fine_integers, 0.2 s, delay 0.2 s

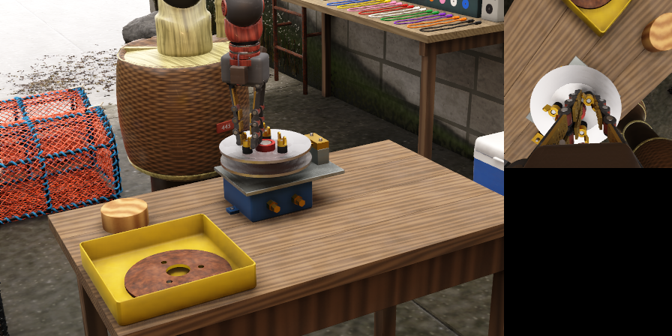R 634 -274 168, 0 0 -100, -87 -49 0, 23. Base. Camera 1846 -1271 727, -71 59 -37, 65 76 -4
63435,-27407,16849,27046,-15878,9,2269,0,0,0

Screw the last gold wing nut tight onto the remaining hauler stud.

63308,-27654,16874,26918,-16233,13,4582,-14,8,-2
